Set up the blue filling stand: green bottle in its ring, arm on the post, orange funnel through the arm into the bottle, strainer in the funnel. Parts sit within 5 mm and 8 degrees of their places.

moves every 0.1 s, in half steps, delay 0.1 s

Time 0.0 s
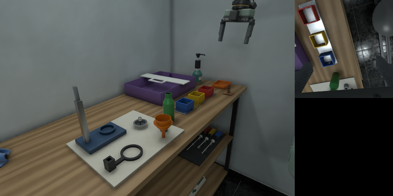C523 R593524456487599498560506420110e633447375

hold
B500504500
B500513500
B500526500
B500539500
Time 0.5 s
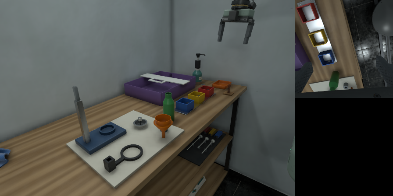C523 R590524454487599498560506420110e631447373

B500549499
B500556499
B500561499
B500562500
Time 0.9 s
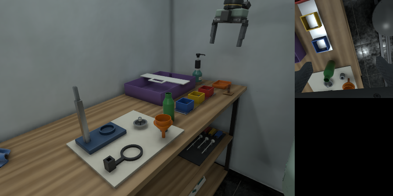C523 R575524437487599498559506420110e617447358

B500560500
B500556499
B500549499
B500539500
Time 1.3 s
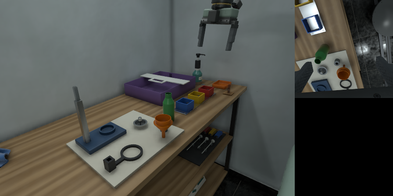C523 R558524418487599498559506420110e599447339

B500527500
B500515500
hold
hold
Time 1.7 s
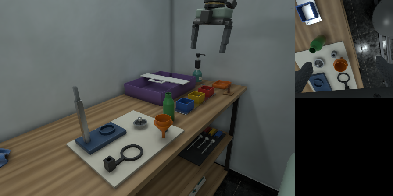C523 R550524410487599498559506420110e590447329

hold
hold
hold
hold
R494510501502494499500
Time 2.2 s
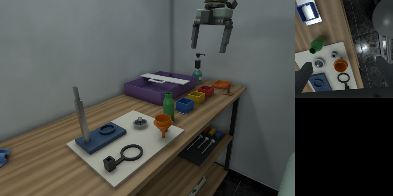C523 R551524410487599498559506420110e591447329

R487520506502486496495
R478534509505474492500
R472542512510460489491
R470546512511452488500
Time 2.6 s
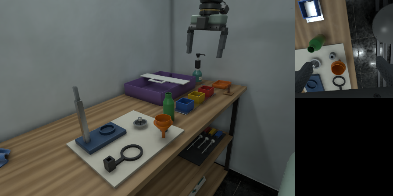C523 R547530412491600500571506430110e587448331

R471546513513446487488
R471544513516444488500
R471540513518444491497
R473540514519446493500
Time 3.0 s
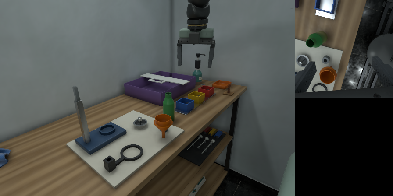C523 R541540415499600509594504465095e581450334

R472540515520446495497
R471538513520444497500
R470538512518444498496
R466540514519446500500
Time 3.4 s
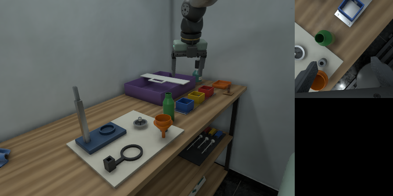C523 R534548418496597522600502508088e578450335

R465542515518448503500
R467540511517452504500
R470536512515460505500
R473532510510470505500
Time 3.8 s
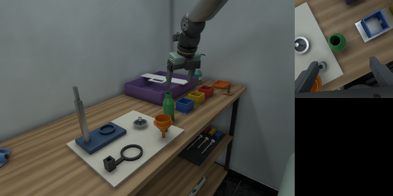C523 R527558421484594531589500545088e576451338

R478528507508478505500
R486518504504486502500
R492510503501492502500
hold
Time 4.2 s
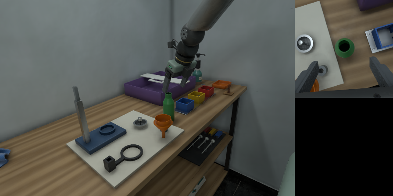C523 R522563422477592533581500558088e574453343

R497500499
hold
R500500500
hold
hold
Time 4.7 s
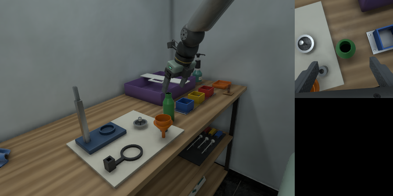C523 R522563422476592532581500559088e574453343

R501508502
R501520506
R498538513
R494552518
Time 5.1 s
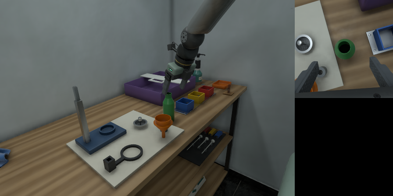C523 R522566423476592532581500559088e574454345

R488560519
R487560520
R487558520
R486554518
